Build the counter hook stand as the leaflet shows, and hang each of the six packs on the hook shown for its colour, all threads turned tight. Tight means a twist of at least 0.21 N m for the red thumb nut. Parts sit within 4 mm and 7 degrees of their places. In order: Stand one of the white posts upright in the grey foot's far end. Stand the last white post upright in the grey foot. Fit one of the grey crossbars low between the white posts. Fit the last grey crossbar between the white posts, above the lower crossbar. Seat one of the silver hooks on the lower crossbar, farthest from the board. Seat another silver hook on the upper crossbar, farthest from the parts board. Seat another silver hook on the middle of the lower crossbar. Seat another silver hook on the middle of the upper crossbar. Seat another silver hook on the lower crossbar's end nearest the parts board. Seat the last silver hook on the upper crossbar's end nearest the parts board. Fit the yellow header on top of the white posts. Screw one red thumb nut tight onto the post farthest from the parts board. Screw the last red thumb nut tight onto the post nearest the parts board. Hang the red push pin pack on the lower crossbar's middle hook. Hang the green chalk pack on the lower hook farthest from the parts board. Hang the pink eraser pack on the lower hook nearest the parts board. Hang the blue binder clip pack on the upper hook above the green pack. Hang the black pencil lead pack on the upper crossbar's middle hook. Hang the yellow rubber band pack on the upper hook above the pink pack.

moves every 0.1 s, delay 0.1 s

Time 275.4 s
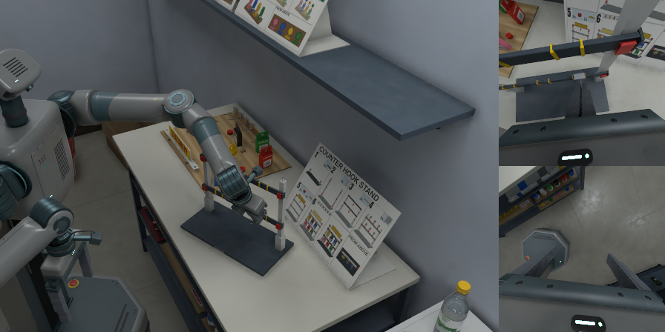C537 R393747448500600500488500401128e335704392 L507772546529589537579500439002e445695594

L498499503
hold
L499499502
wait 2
L499501502
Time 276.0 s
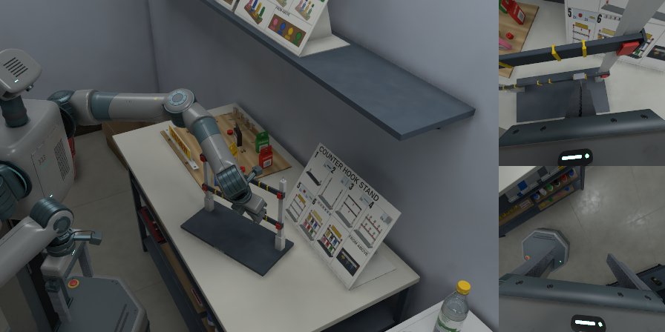C537 R393747448500600500488500401128e335704392 L506773546529589537579500439002e445695594

L499502504
L499503505
L499503505
L500502506
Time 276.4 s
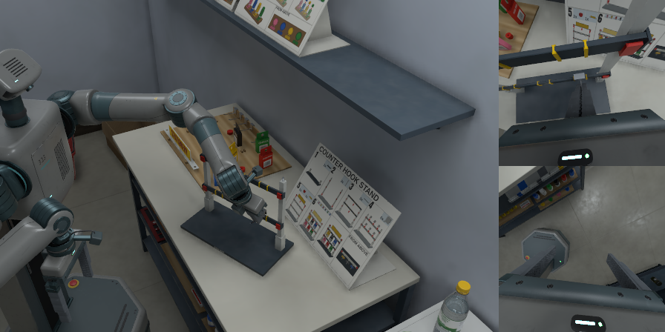C537 R393747448500600500488500401128e335704392 L507774547529589537579500439002e445696595

L502501506
L502502505
L501504504
L500507503
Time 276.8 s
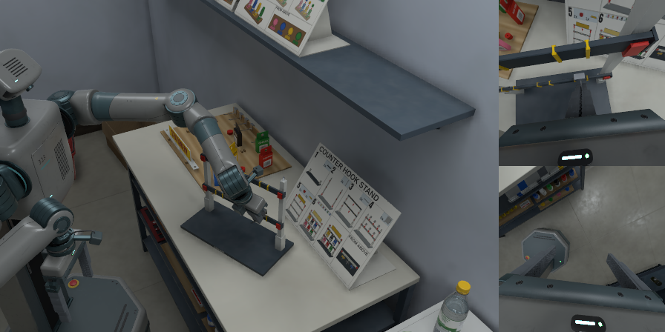C537 R392747448500600500488500401128e335704392 L507774548528589537579500439002e446696596

L499509502
L499510501
L499509501
L499506501
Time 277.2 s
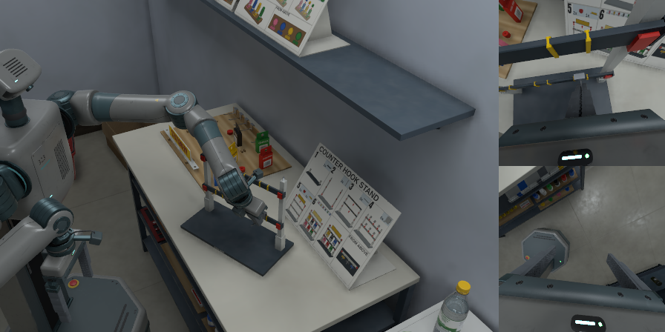C537 R393747448500600500488500401128e335704392 L507778548529589537579500439002e446698596

hold
hold
hold
L499500501500500499518
hold
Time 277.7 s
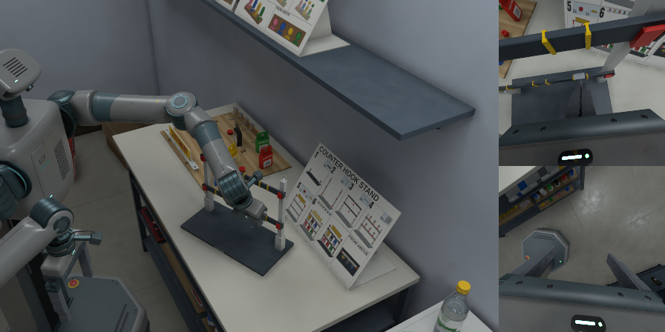C537 R393747448500600500488500401128e335704392 L507779548529588537579500439002e446699596

L499499501500500500500
hold
L498497501
L497490499
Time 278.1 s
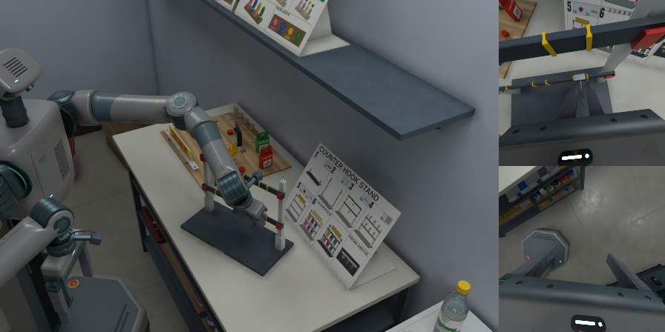C537 R393747448500600500488500401128e335704392 L507779548529588537579500439020e446699595

L496479497
L494461495
L491446493
L489435494500501500500
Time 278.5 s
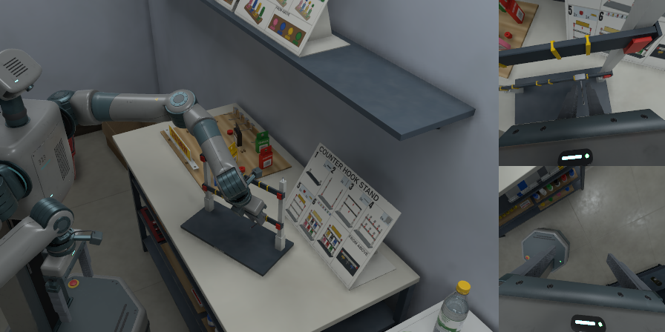C537 R393747448500600500488500401128e335704392 L506771547529588537579500439020e445692595

L488430497500502500500
L487429506500503500500
L485431516500503500500
L484439532500504500500
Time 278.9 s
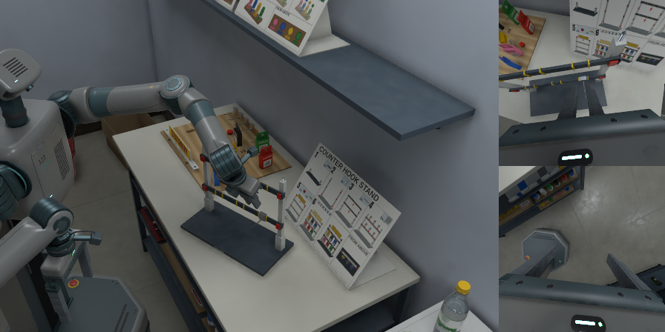C537 R392747448500600500488500401128e335704392 L503752546530588536578499437020e443682597

L483450545500504501500e493463549
L483466558500504501500
L483480566500504501500
L484494571500504501500
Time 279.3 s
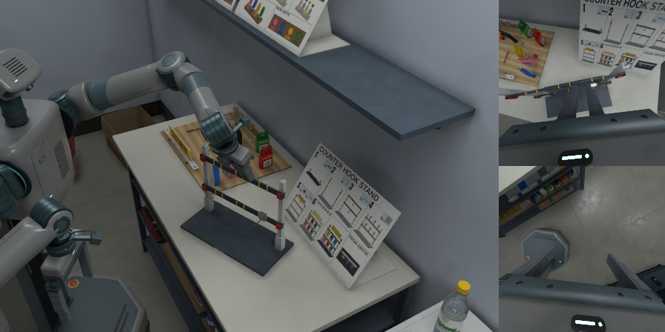C537 R393747448500600500488500401128e335704392 L497733561532588534574499433020e440668619

L485502573500504501500
L486509573500504501500
L487513573500503501500
L489516572500503501500
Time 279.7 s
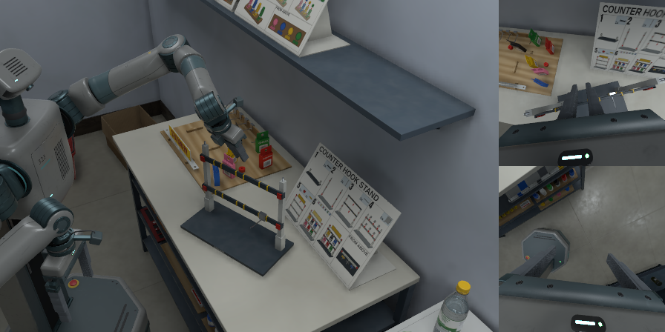C537 R393747448500600500488500401128e334704392 L493733581533588533571499430020e438667638

L490517572500504501500e480512566
L491519572500504501500e477514565
L492519571500504500500e474516563
L493520571500504500500e472519561
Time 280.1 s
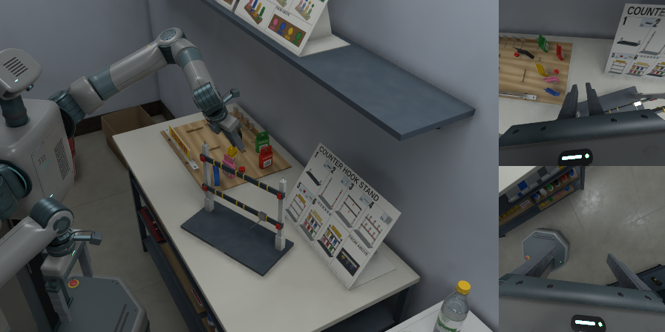C537 R393747448500600500488500401128e334704392 L490739605534589531568499426020e431671661

L494520571500504500500
L495521571500504501500
L496521571500504500500
L498521571501504500500
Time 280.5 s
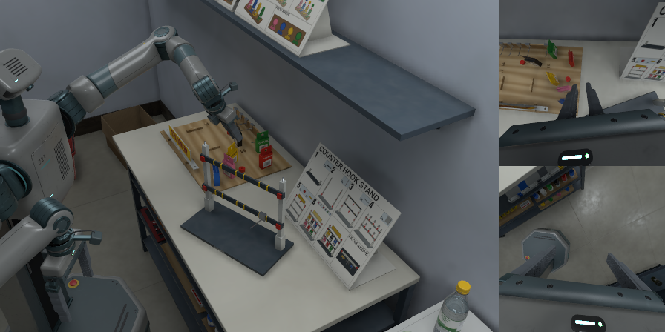C537 R393747448500600500488500401128e334704392 L488746628536589529564499423020e421677682

L498522571501504500500e463524545
L500522570500504500500e462523541
L501522570500504500500e461522538
L502522570500504499500
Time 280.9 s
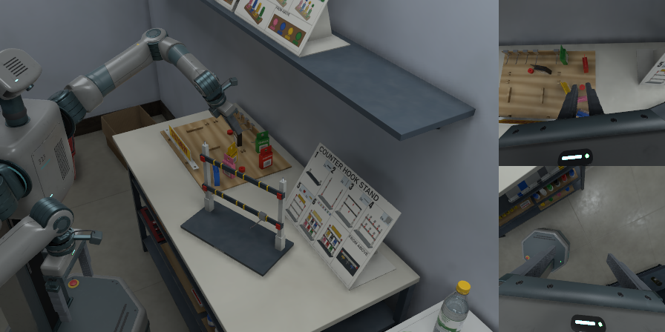C537 R393747448500600500488500401128e334704392 L488754654537589527560500420020e405687701

L502522570501504499500
L503522570501504500500
L505523570501504500500
L506523569500504499500
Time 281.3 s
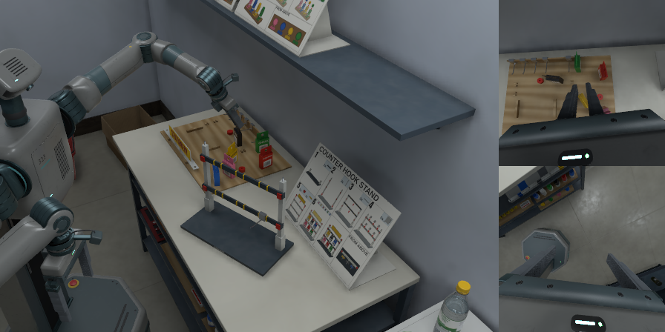C537 R393747448500600500488500401128e334704392 L489761674538589526556500417020e396694709

L507524569500504499500
L508526568500504499500e481514511
L509527567501504499500e485511508
L510531564501504499500e493509504
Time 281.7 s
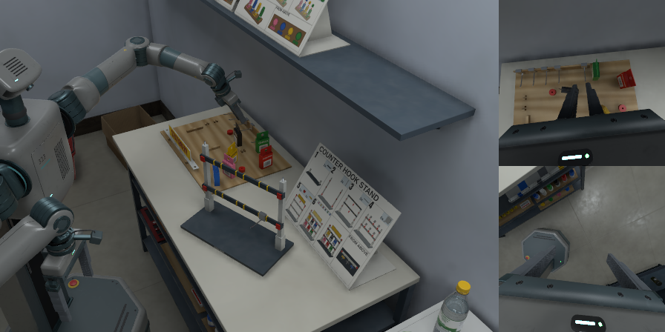C537 R393747448500600500488500401128e334704392 L492769697539589523552499415020e387700714

L510535561501503499500
L510539553
L509541544
L506537529
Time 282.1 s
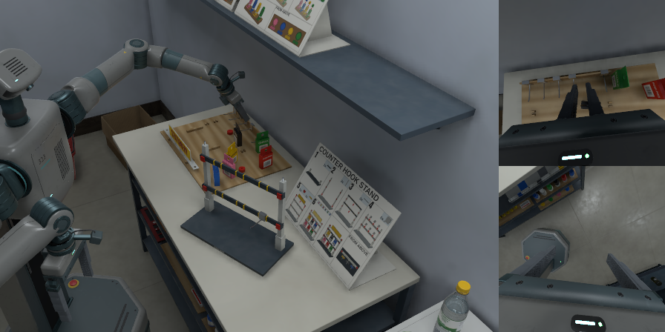C537 R393747448500600500488500401128e335704392 L495781718541589522549499413020e385704715

L504529516
L501517505
hold
hold
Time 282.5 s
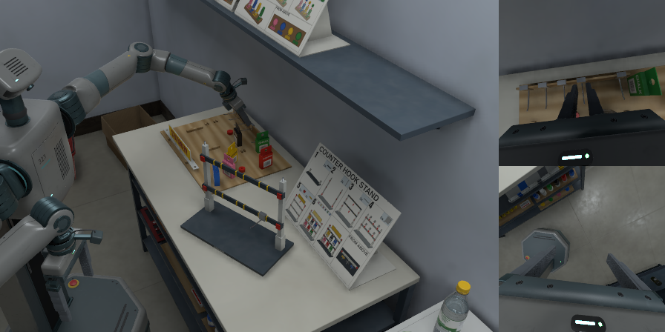C537 R393747449500600500488500401128e335704392 L497792726541588522549500413020e388707714

hold
L499499500
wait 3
L499499498
hold
L500498498
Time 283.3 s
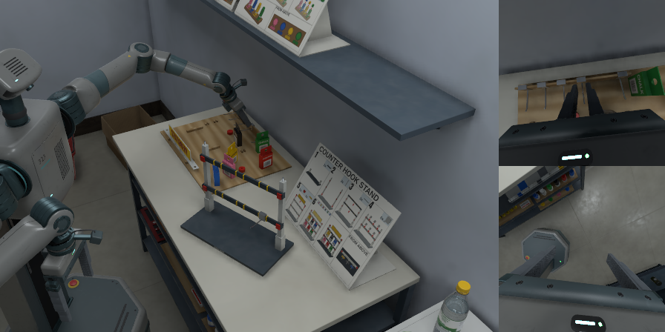C537 R393747448500600500488500401128e335704392 L497793725541588523549500413020e388707714

hold
hold
hold
L499507500
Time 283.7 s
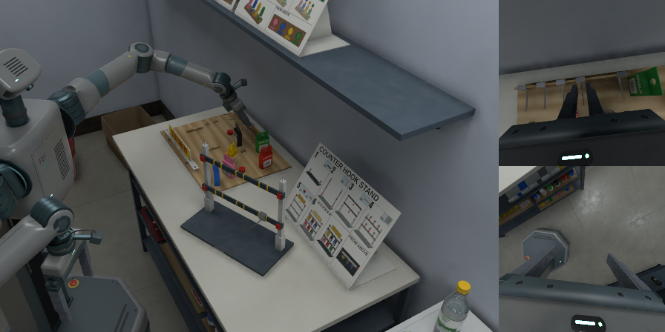C537 R393747448500600500488500401128e335704392 L497792725541588523549500413020e388707714

L499516500500501499500
L499523501
L499524500
L499517500
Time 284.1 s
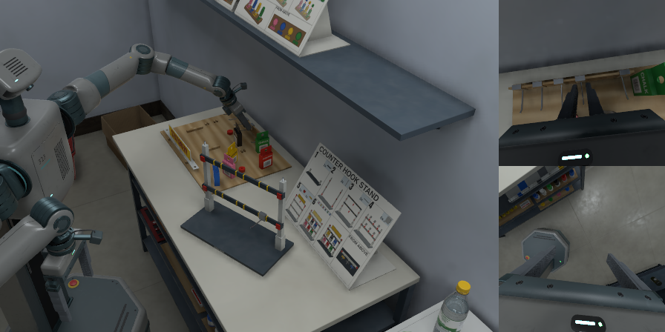C537 R393747448500600500488500401128e335704392 L497799725542588522548499412020e389709714

hold
hold
L499499499500500500480
hold
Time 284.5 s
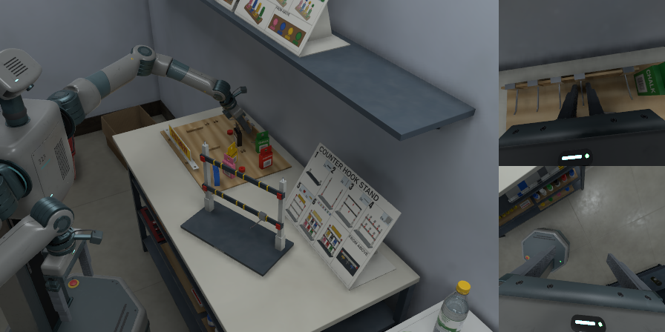C537 R393747448500600500488500401128e335704392 L497801725542588522548499412006e390709713

hold
L499499500
L499497500
L499489500
L499478499
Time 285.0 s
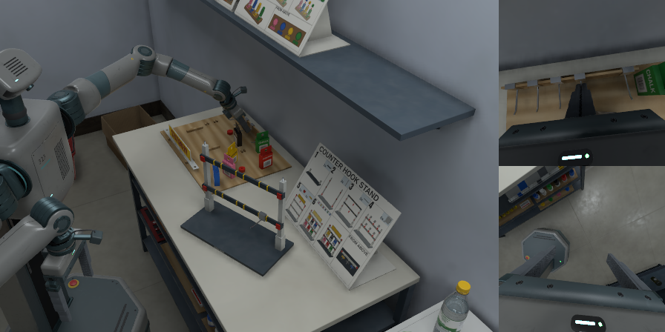C537 R393747448500600500488500401128e335704392 L497801725542588522548499412002e390709713

L502462494
L506450486e498485500
L511447473e506482496
L516449460500499500500e515480491
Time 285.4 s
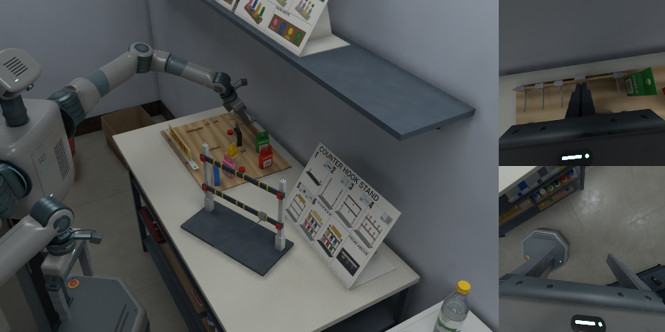C537 R393747449500600500488500401128e335704392 L498789723542588522548499412002e388707714

L518454449500497500500
L518458443500496501500
L515461440500495501500
L513463437500495501500
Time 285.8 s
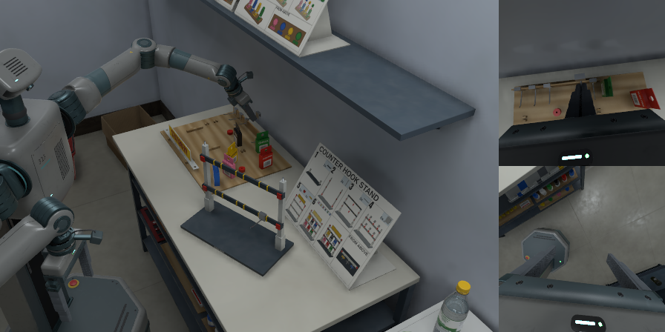C537 R393747448500600500488500401128e335704392 L505773704541588524551499414002e396699709

L510465436500495500500
L508466435500495500500e531477474
L506469434499495500500e531476472
L504470433499495501500
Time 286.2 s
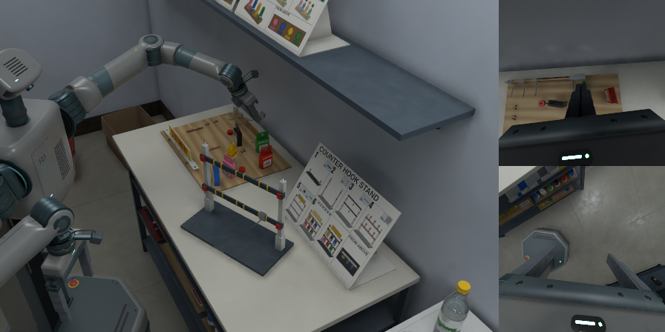C537 R393747448500600500488500401128e335704392 L508763685539588526556499417002e403694704

L502471433499495501500
L501471432500495500500
L499473432500495500500
L497474432500495500500
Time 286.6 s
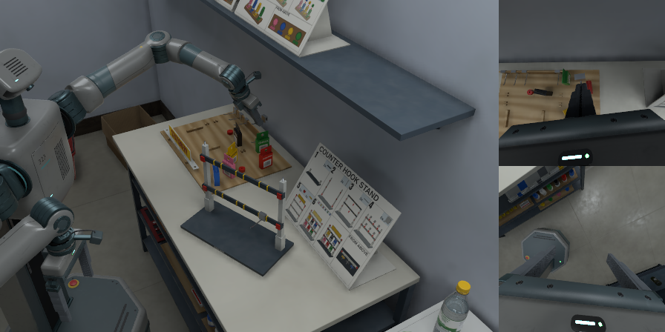C537 R393747448500600500488500401128e335704392 L509753660537588528561499421002e415685691

L495475431500495500500e529478458
L495476431500495500500e528477455
L494476431500495500500e527477452
L493478431499495500500
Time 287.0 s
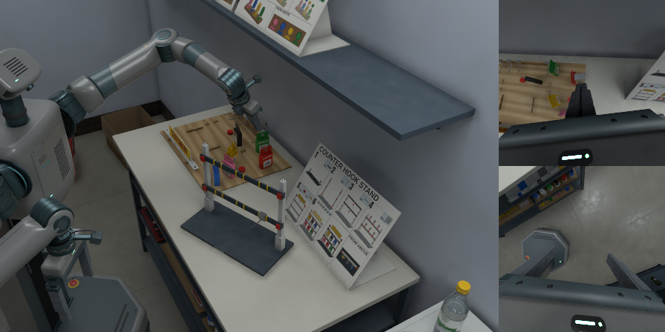C537 R393747448500600500488500401128e334704392 L508746640536588530565499424002e422679681

L492479431499495501500
L492481431500495500500
L491482430500495500500
L491483429500495500500
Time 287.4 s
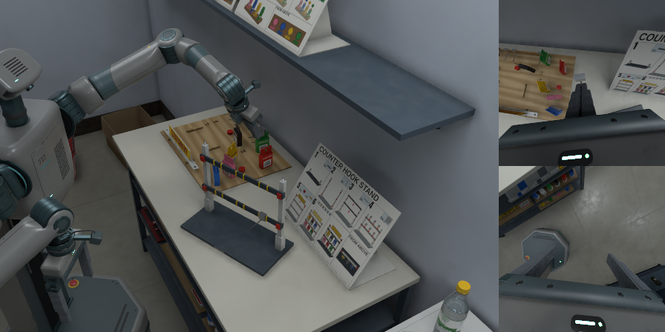C537 R393747448500600500488500401128e334704392 L506739617534589532570499428002e430673665

L491485430500495500500e518487437
L491486429500496500500
L491488429500496500500
L491489429500496499500
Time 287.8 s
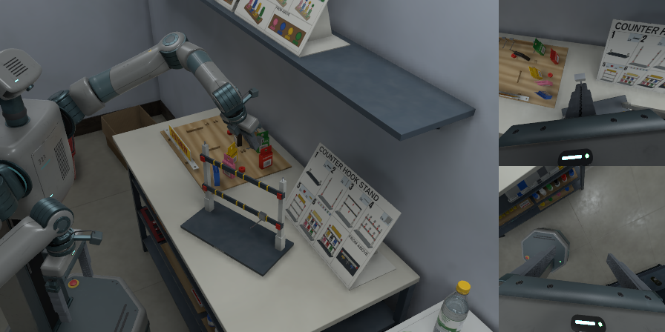C537 R393747448500600500488500401128e334704392 L504734593531589534574500432002e437668645

L492492429500495499500
L493494429500495499500
L495498429499496499500
L497502430500497499500
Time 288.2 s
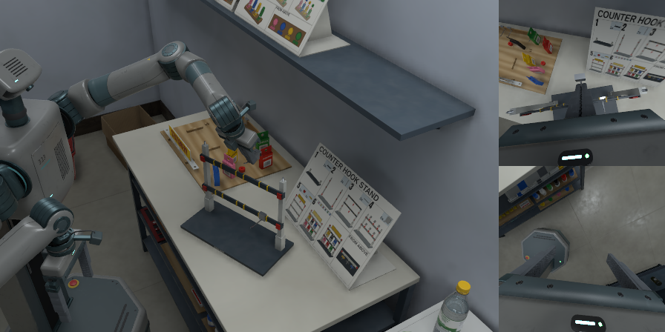C537 R393747448500600500488500401128e335704392 L502732566529588536578500437002e440668616

L502510436
L506517447
L510521468
L510519487499500499500
